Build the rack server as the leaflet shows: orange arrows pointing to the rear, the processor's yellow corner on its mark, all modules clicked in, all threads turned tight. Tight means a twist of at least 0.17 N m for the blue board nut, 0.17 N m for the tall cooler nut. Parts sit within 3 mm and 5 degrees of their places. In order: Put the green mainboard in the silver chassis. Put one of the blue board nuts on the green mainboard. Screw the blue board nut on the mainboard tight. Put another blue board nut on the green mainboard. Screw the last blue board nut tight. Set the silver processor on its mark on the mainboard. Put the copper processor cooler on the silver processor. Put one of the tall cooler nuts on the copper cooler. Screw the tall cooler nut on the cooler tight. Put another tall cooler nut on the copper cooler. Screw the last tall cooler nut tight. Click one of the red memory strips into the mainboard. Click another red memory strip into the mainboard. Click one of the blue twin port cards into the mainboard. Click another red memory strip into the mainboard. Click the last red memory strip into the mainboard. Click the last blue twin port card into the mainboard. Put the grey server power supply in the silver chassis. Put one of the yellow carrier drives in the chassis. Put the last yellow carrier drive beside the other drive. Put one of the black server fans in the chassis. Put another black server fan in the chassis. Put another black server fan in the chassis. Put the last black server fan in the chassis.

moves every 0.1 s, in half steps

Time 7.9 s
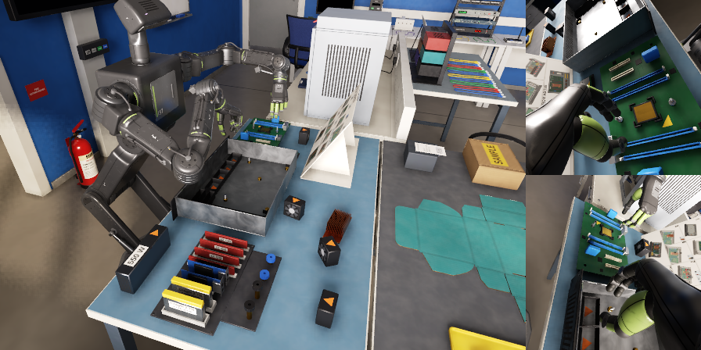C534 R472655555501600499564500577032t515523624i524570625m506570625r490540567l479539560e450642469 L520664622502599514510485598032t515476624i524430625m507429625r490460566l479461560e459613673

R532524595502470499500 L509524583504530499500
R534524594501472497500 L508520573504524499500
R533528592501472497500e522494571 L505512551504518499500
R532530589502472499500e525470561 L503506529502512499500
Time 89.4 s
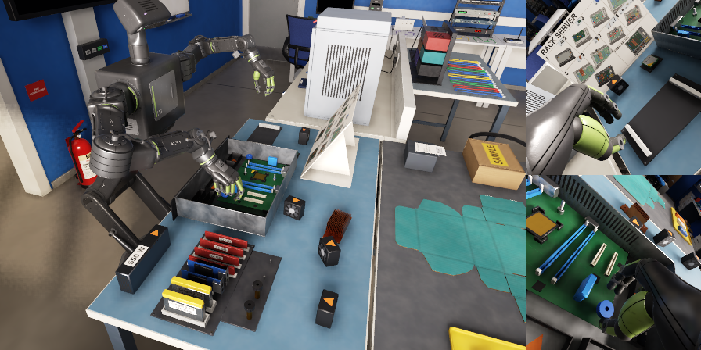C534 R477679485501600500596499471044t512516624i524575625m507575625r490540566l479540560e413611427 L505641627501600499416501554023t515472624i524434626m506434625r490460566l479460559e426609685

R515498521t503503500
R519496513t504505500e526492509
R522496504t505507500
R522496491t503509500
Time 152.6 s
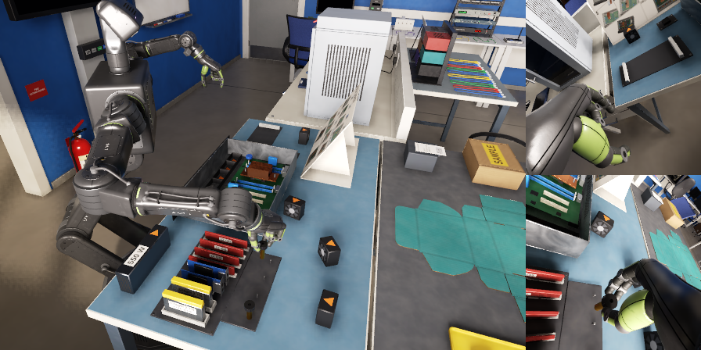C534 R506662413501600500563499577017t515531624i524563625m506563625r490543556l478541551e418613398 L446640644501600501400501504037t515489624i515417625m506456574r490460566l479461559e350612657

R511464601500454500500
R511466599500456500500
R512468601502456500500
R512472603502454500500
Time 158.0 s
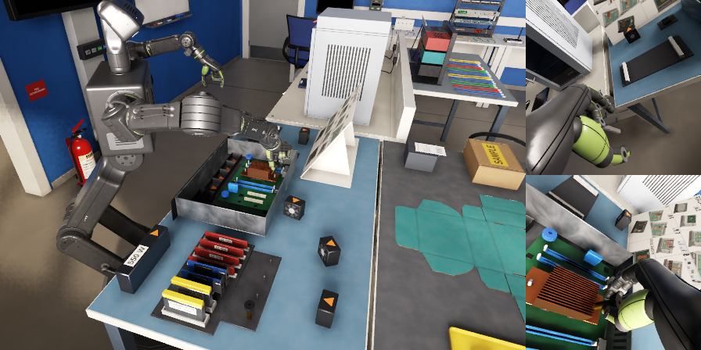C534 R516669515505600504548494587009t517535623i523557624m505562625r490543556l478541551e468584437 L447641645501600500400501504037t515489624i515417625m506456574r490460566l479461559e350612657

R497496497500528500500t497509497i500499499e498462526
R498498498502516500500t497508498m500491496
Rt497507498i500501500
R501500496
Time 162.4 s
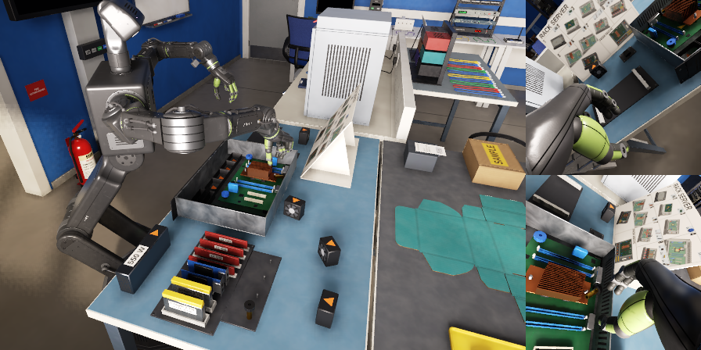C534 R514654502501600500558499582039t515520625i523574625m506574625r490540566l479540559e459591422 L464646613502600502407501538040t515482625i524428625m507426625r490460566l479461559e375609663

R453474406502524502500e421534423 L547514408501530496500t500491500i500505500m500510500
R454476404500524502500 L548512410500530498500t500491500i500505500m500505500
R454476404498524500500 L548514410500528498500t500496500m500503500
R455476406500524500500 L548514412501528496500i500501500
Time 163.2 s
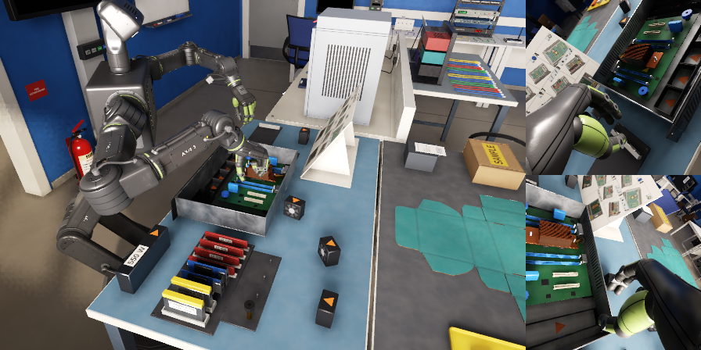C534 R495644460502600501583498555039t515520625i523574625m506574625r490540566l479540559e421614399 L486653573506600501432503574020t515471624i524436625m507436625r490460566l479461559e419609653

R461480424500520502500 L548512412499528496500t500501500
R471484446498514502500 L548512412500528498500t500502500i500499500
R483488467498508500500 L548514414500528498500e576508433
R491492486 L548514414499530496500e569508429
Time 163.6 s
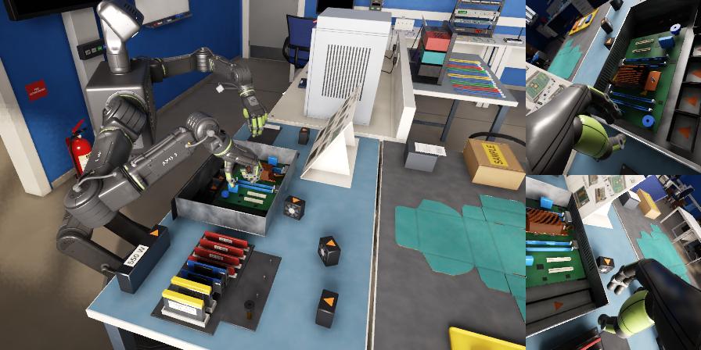C534 R490641449502600500588498547039t515520625i523574625m506574625r490540566l479540559e411623398 L498656554507600500450503587022t515472624i524435625m507435625r490460566l479461559e438611639

L548512414499530496500
R498498502500500502500 L546512414498528498500
L546512412498528498500
R498498502 L546514412499528496500
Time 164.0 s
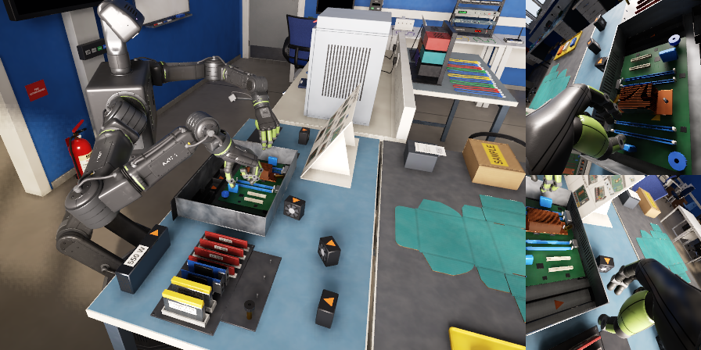C534 R490641449501600500588499547039t515520625i523574625m506574625r490540566l479540559e411623398 L508659534508600498470504595022t515472624i524435625m507435625r490460566l479461559e451615620

L546512412497528495500
L547510418497528495500e535512389
L543510426499526496500e527502385
L533510442499518496500e517500403
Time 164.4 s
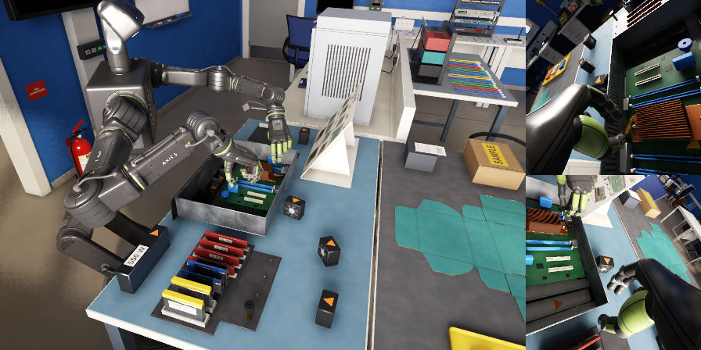C534 R490641449501600500588499547039t515520625i523574625m506574625r490540566l479540559e411622398 L518662516509599495490506599022t515472624i524435625m507435625r490460566l479461559e459618596

L521514462498512498500e507500430
L510516482e506500456
L503520497500502498500
L499520504
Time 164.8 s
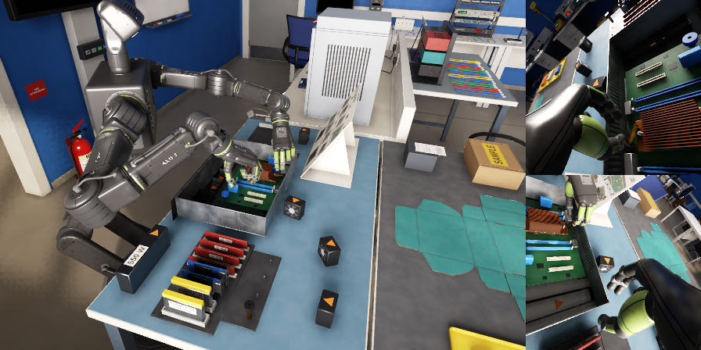C534 R490641449501600500588499547039t515520625i523574625m506574625r490540566l479540559e411622398 L521667512510599495495506600022t515472624i524435625m507435625r490460566l479461559e460619586

L498518502
L498510502
hold
hold
hold
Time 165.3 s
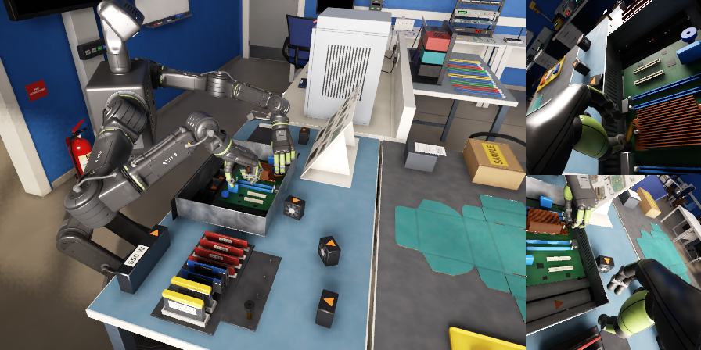C534 R490641449501600500588499547039t515520625i523574625m506574625r490540566l479540559e411623398 L521669512510599495494506600022t515472624i524435625m507435625r490460566l479461559e460620586

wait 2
R497496503
R497496505
R497496505
hold
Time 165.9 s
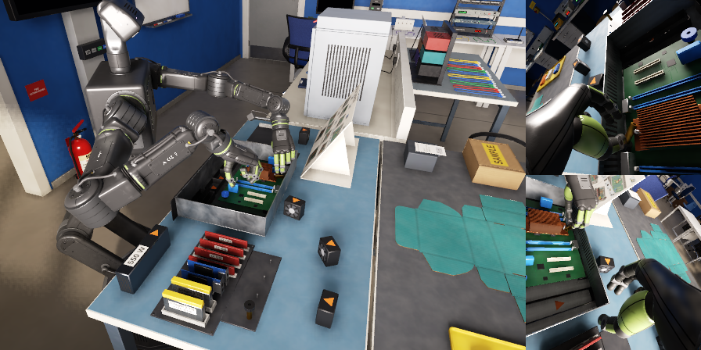C534 R490641450501600500588499547039t515520625i523574625m506574625r490540566l479540559e412622398 L521669512510599495494506600022t515472624i524435625m507435625r490460566l479461559e460620586

hold
L496502501
L496506501
L495512503
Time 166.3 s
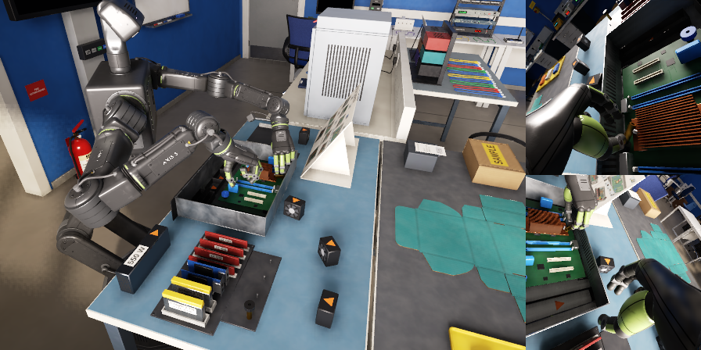C534 R490641450501600500588499547039t515520625i523574625m506574625r490540566l479540559e412622398 L521670512510599495494506600022t515472624i524435625m507435625r490460566l479461559e459621586

L495516503
L495518503
L495516503
L495512503
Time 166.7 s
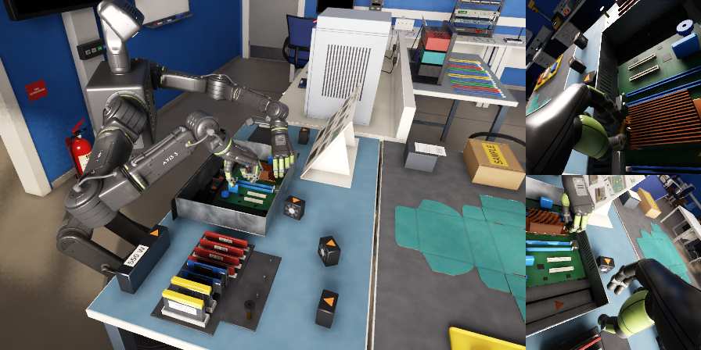C534 R490641450501600500588499547039t515520625i523574625m506574625r490540566l479540559e412622398 L520674512510599495494506600022t515472624i524435625m507435625r490460566l479461559e459623586

L498512502
L498512502
L498510502
L498506502
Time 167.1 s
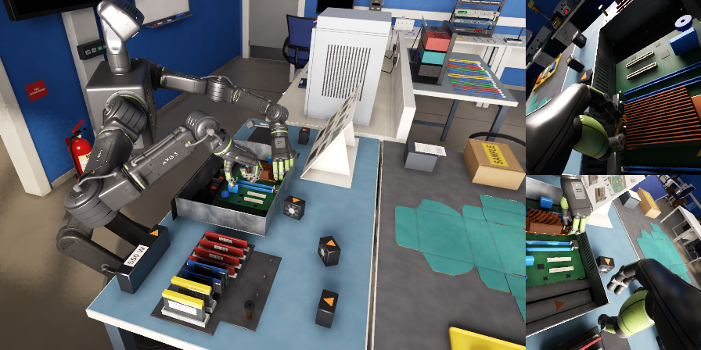C534 R490641450501600500588499547039t515520625i523574625m506574625r490540566l479540559e412622398 L520677512510599494494506600022t515472624i524435625m507435625r490460566l479461559e459625586

L498506502
Lr500500501
hold
hold
Lt500496500i500505500m500504500
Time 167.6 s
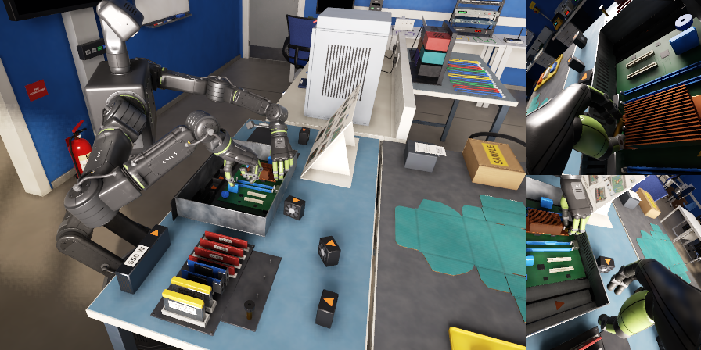C534 R490641450501600500588499547039t515520625i523574625m506574625r490540566l479540559e412622398 L520677512511599494494507600022t515472624i524435625m507435625r490460566l479461559e459625586

L498502502
Lt500496500i500505500m500504500
L498500500t500496500i500506500m500504500
Li500502500m500504500
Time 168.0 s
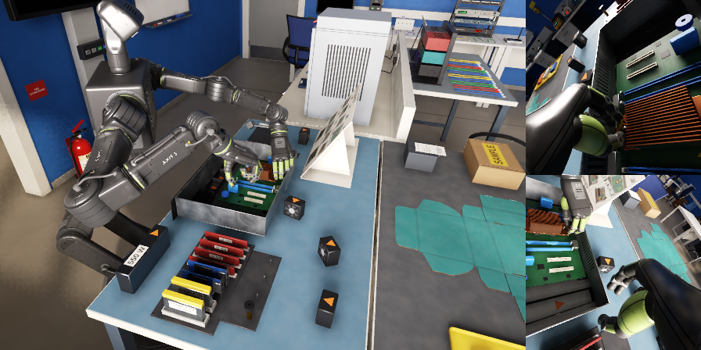C534 R490641450501600500588499547039t515520625i523574625m506574625r490540566l479540559e412622398 L520677512511599494494507600012t515467624i524441626m507440625r490460566l479461559e459625586

Lt500496500i500500499m500504500
L498500502t500501500m500504500
Lm500504500
Lm500504500
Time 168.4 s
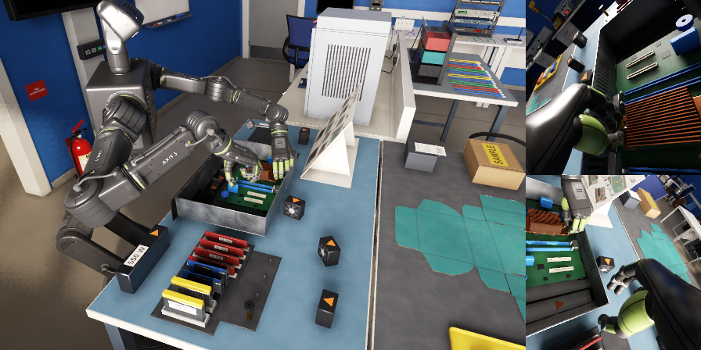C534 R490641450501600500588499547039t515520625i523574625m506574625r490540566l479540559e412622398 L521677512510599494494507600010t515468624i524440625m507445625r490460566l479461559e459625586

Li500499500m500505500
Lt500495499i499500500m500501499r500499500
Lt501488497i499504499m499503498r500499498l500500498
Lt502482494i498508498m499505496r500500497
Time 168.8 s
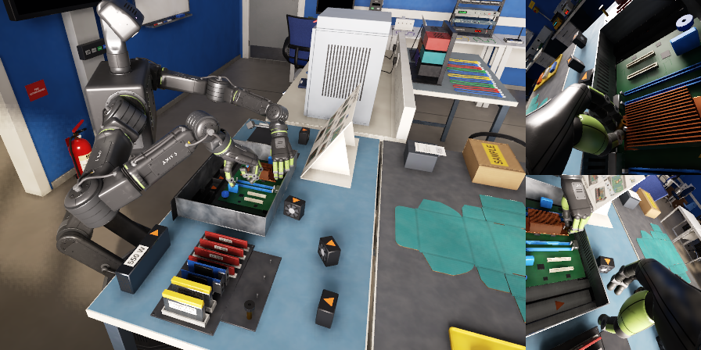C534 R490641450501600500588499547039t515520625i523574625m506574625r490540566l479540559e412622398 L521677512510599494494507600006t515464624i523440625m506446625r490460565l479461558e459625586

Lt502484494m499508495r500500497l501500497
L496496501t501489497i499506498m499508496r500500497
L496494501t501497499i500503499m500505497r500500497l501499498
L495492503t500501501i500501500m500502499l500500498
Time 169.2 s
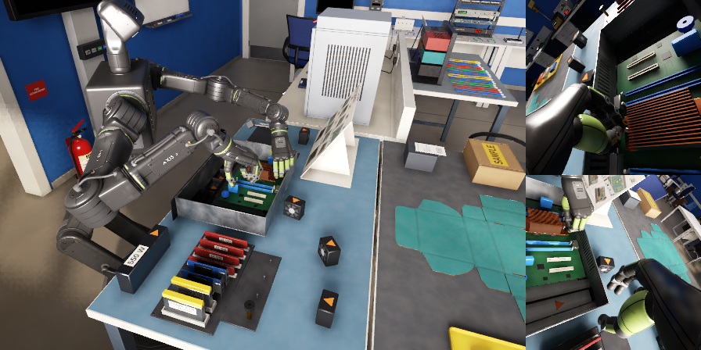C534 R490641450501600500588499547039t515520625i523574625m506574625r490540566l479540559e412622398 L521676512510599494494506600000t515460622i523443624m506449623r490460561l479460556e459624586

L495488503r500499498l500499499
L495482503m500501500r500499499
L496476501t501497499i500501500
L494472501t501495498i500502499m500501500l500500499
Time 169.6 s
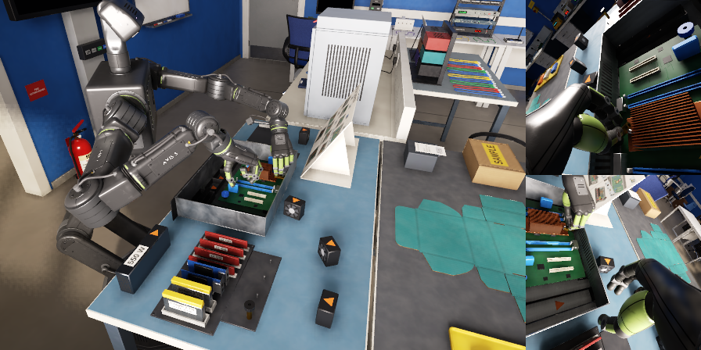C534 R490641450501600500588499547039t515520625i523574625m506574625r490540566l479540559e412622398 L520672512510599495494506600000t515460623i523444624m506450623r490459560l479459555e459623586

L493468503t500499501i501502501m500500502r500501506l500501505
L493466505t499501502
L493464505t499501502i501502501e503478505
L493460503t500497501i500505500e503472503
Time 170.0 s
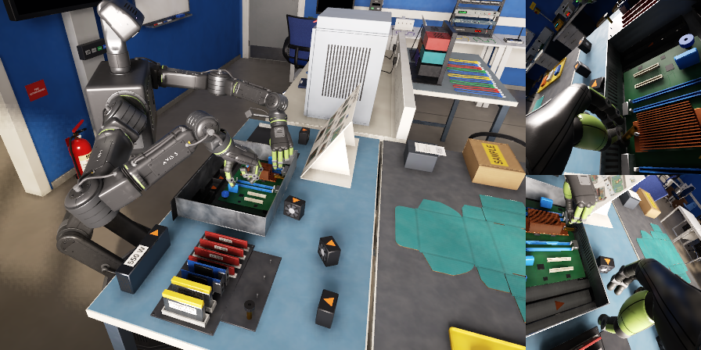C534 R490641450501600500588499547039t515520625i523574625m506574625r490540566l479540559e412622398 L519665512510599495494506600000t515460624i524446625m506449625r490460566l479461560e460619589

L491456502t500496499i499503499m500502499
L493472503t501488496i498506498m500506497r500500498l500500498
Lt501483493i498507497m499508496r500500497
Lt500493497i500503499m500503498l501500497
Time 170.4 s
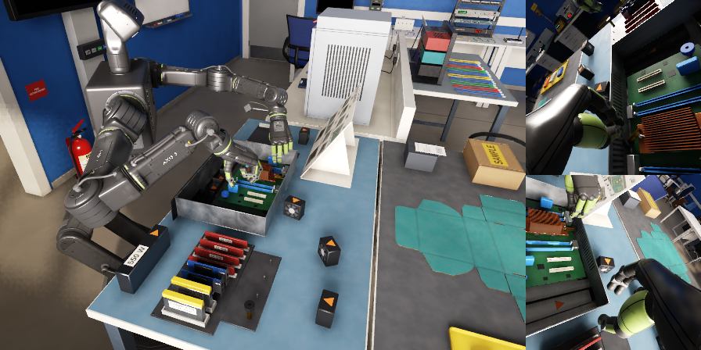C534 R490641450501600500588499547039t515520625i523574625m506574625r490540566l479540559e412622398 L518661512510599495494506600000t515456624i523449625m506451625r490460564l479461558e460616590

L498498502t500497499i500501500m500502499r500500498
Lt499506502i501490503m500505495
Lt499522504i500476504m498512481r499500500
Lt498542502i496459502m499512463r500500502l500500501
Lt498543499i493458497m499503458l500500502
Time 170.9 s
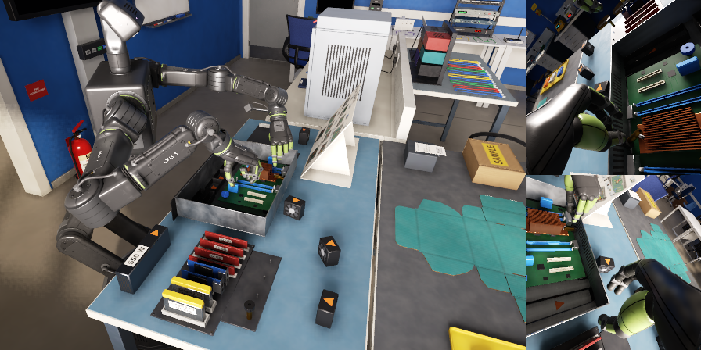C534 R490641450501600500588499547039t515520625i523574625m506574625r490540566l479540559e412622398 L518661512510599495494506600018t514477628i524426629m504462605r490460563l479461557e460616590

Lt501531497i493470495m501495470r500500502
Lt501519496i494484496m501494486r500500502l500500502
Lm501497495
hold
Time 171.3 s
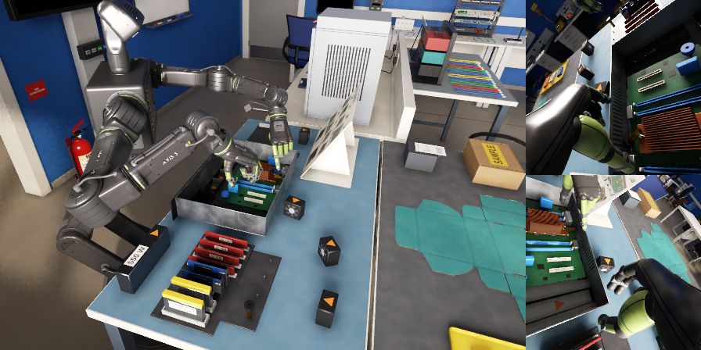C534 R490641450501600500588499547039t515520625i523574625m506574625r490540566l479540559e412622398 L518661512510599495494506600069t515510624i515395624m506457575r490460566l479461559e460616590

L498498502500502498500t500490501i499508502
L498498502504504491500t500489501i500512501
L500500500509510479500t500486501i500512501
L504502501512518464500t500489500
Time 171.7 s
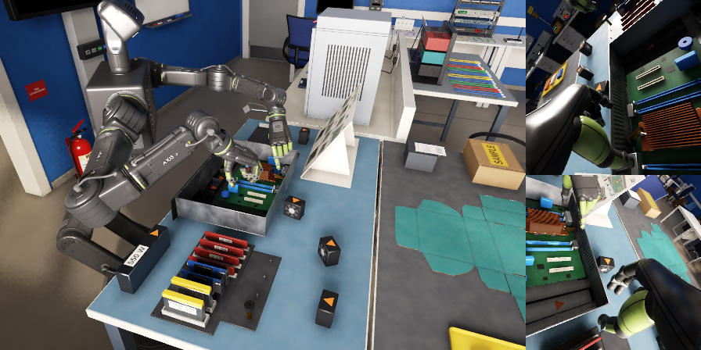C534 R490641450501600500588499547039t515520625i523574625m506574625r490540566l479540559e412622398 L519661512517598497499503600053t515500625i515408626m506456574r490460566l479461559e460615590

L506506501514522456500t500489500i500508499
L504506501513520458500t500489500i500510500
L504504501510516465500t500489500i500511500
L502500500505510479500t500490500i500512500
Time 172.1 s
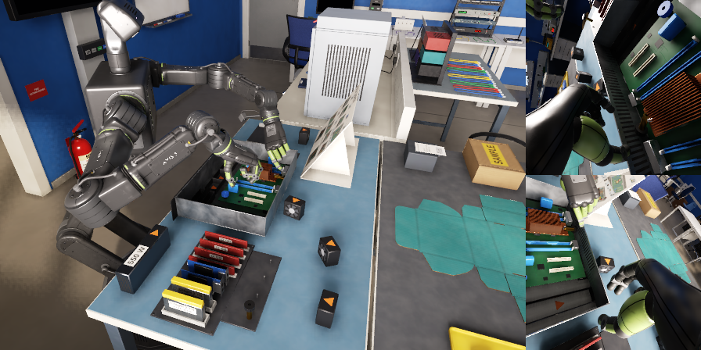C534 R490641450501600500588499547039t515520625i523574625m506574625r490540566l479540559e412622398 L522662512546589502512492599035t515487625i515418626m506456574r490460566l479461559e459614594

L500498502502504490500t500491500i500512500e500494502
L498498502501502496500t500492500i500513500
Lt500491500i500506500
Lt500495500i500507500
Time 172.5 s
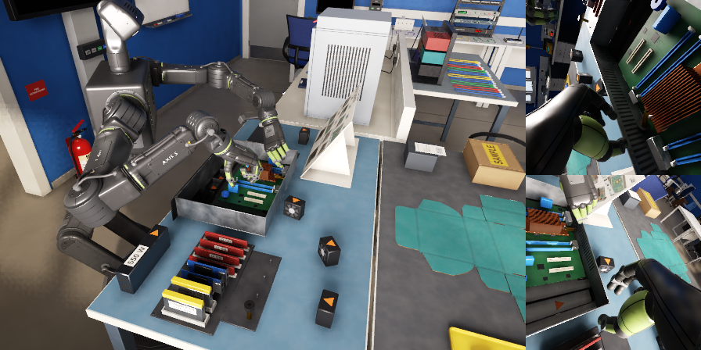C534 R490641450501600500588499547039t515520625i523574625m506574625r490540566l479540559e411622398 L522662512550587502514490598017t515476625i515432626m506456574r490460566l479461559e459613595

Lt500496500
Lt500498499i500504499
Lt501492498i501509498m500500499r500499499l500500499
Lt500498500i500501500m500500501r500499500l500501500
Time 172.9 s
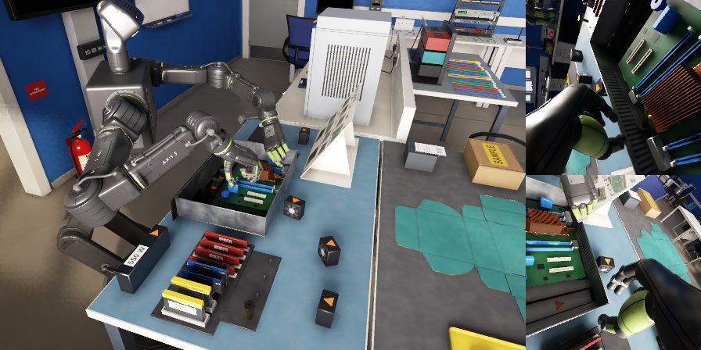C534 R490641450501600500588499547039t515520625i523574625m506574625r490540566l479540559e411622398 L522662512550587502514490598010t515471624i516437625m506456574r490460566l479461559e459613595

Li500499500m500500501
Li499496501m500500501l500500501
hold
hold
L498500502
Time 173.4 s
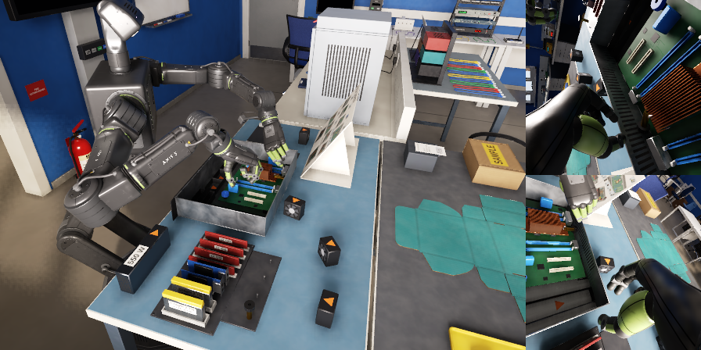C534 R490641450501600500588499547039t515520625i523574625m506574625r490540566l479540559e411622398 L522662512550587502514490598010t515471625i515436626m506456575r490459566l479461560e459613595

L498506502
L498514502
L498524502
L496530501
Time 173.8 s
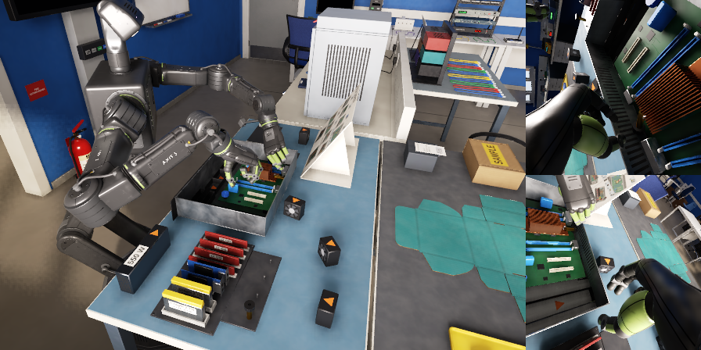C534 R490641450501600500588499547039t515520625i523574625m506574625r490540566l479540559e411622398 L522667512550587502514490598010t515471625i515436626m506456575r490459566l479461560e459615595

L496528501
L498518502
L497508503
hold
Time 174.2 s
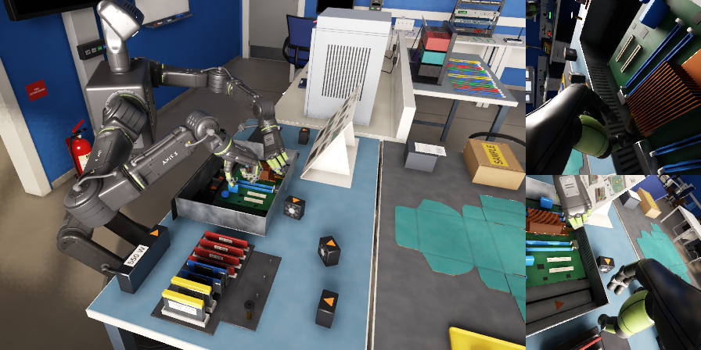C534 R490641450501600500588499547039t515520625i523574625m506574625r490540566l479540559e411622398 L522670512550587502514490598010t515471625i515436626m506456575r490459566l479461560e459618595

hold
L498502502
L498506502
L498512500
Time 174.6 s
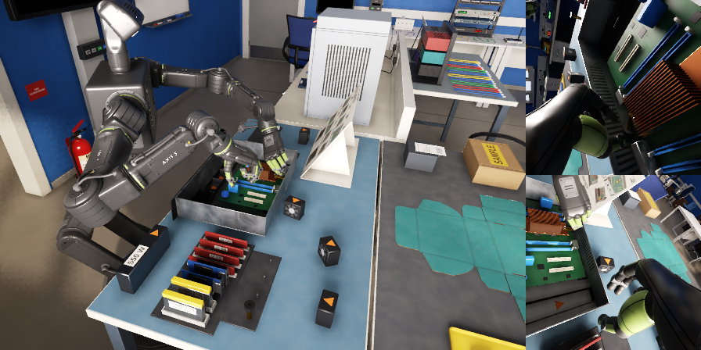C534 R490641450501600500588499547039t515520625i523574625m506574625r490540566l479540559e411622398 L522672512550587502514490598010t515471625i515436626m506456575r490459566l479461560e459619595

L498516500
L498516502
L498514502e501502494
L498512502
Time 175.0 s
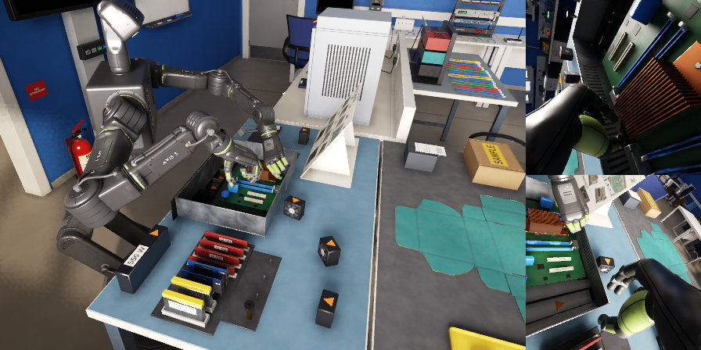C534 R490641450501600500588499547039t515520625i523574625m506574625r490540566l479540559e411622398 L522676512550587502514490598010t515471625i515436626m506456575r490459566l479461560e459621594

L498510502
L498512502
L498512502
L498508502
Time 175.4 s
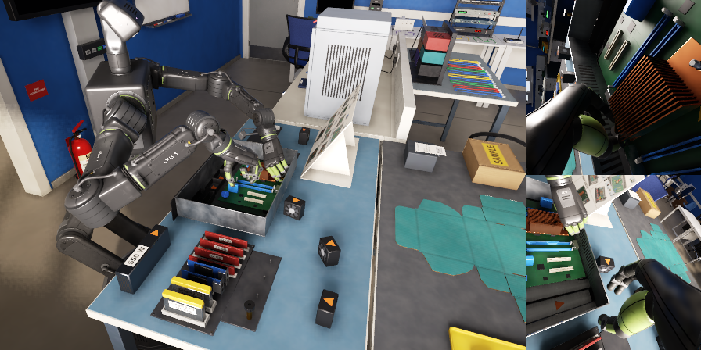C534 R490641450501600500588499547039t515520625i523574625m506574625r490540566l479540559e412622398 L522679512550587502514490598010t515471625i515436626m506456575r490459566l479461560e459622594

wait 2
L496498501
hold
L498498502
Lt500493500i501506500
hold
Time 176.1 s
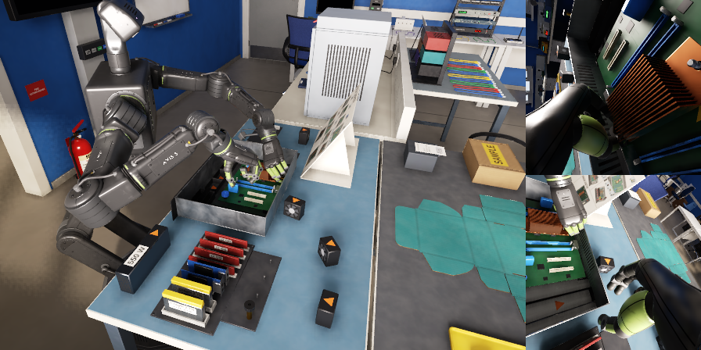C534 R490641450501600500588499547039t515520625i523574625m506574625r490540566l479540559e412622398 L522679512550587502514490598008t515470625i515437626m506456575r490459566l479461560e459622594

Li501506500
Lt500494500i500506500
Lt500495498i500506498m500500499l500500499
Lt501488496i502513495m500500497r500500497l500500498
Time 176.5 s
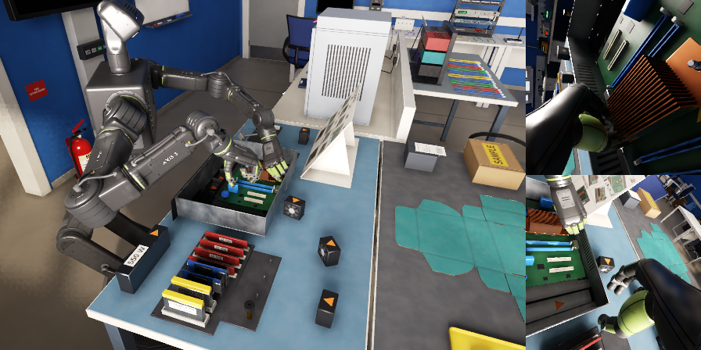C534 R490641450501600500588499547039t515520625i523574625m506574625r490540566l479540559e412622398 L522679512550587502514490598001t515465625i516441627m506456575r490459566l479461560e459622594

Lt502482493i503518492l501500497
Lt502481493i503519492m500500497
L498498502t502481493i504519492m500500497r500500497l501499497
Lm500500497
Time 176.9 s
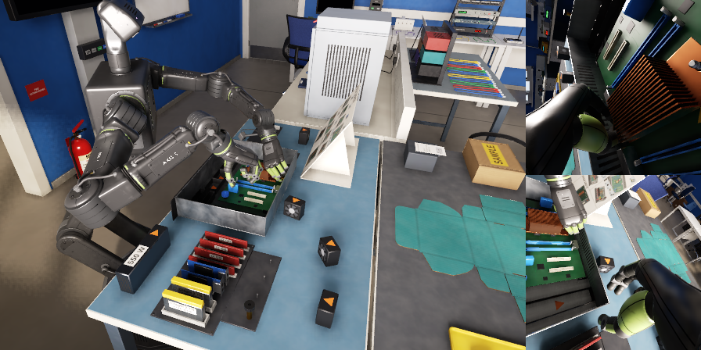C534 R490641450501600500588499547039t515520625i523574625m506574625r490540566l479540559e412622398 L522679512550587502514490598000t515464624i516442626m506456571r490459563l479461557e459622593

L498498502m500500497r500500497l500500498
Lm500500497r499500497l500500498
hold
Lt505484494i499520491m500500497r500499497l500499498
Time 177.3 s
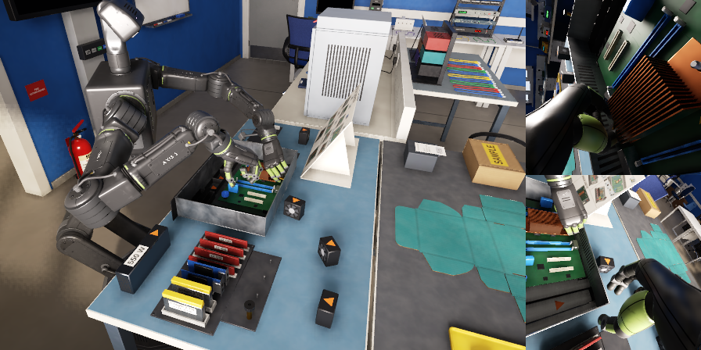C534 R490641450501600500588499547039t515520625i523574625m506574625r490540566l479540559e412622398 L522679512550587502514490599000t513462624i521442626m506456567r490459559l479460554e459622593

hold
Lt506484494m500500497r500499498l500499498
hold
hold
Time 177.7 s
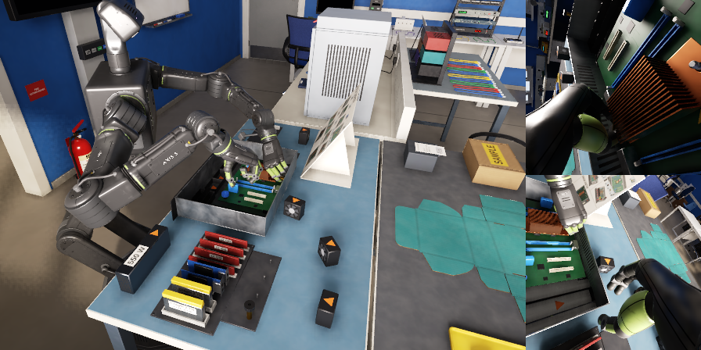C534 R490641450501600500588499547039t515520625i523574625m506574625r490540566l479540559e412622398 L522679512550587502514490598000t515463624i517442626m506456564r490458557l478459552e459623593

Li503519493m500499498r500499499l500499499
hold
hold
Li501521492
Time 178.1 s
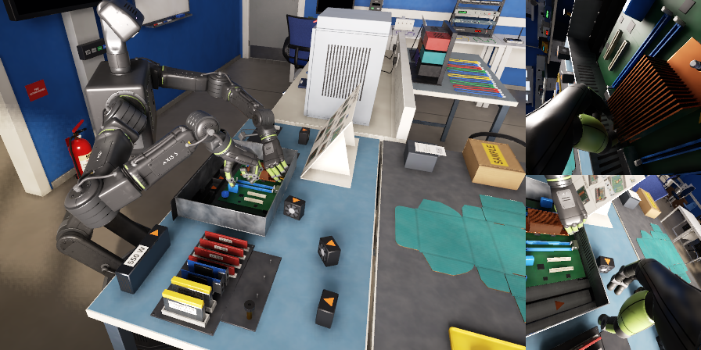C534 R490641450501600500588499547039t515520625i523574625m506574625r490540566l479540559e412622398 L522679512550587502514490599000t515463624i519442626m506455562r490458556l478458551e459622593

L495496503
L493494503
L494490501
L496486501
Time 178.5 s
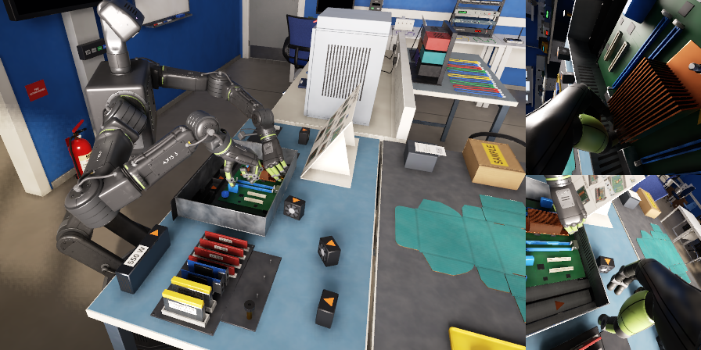C534 R490641450501600500588499547039t515520625i523574625m506574625r490540566l479540559e412622398 L522678512550587502514490598000t516464624i516442626m506455562r490458556l478458551e459622594

L496482501
L493478503
L493474503
L494466501
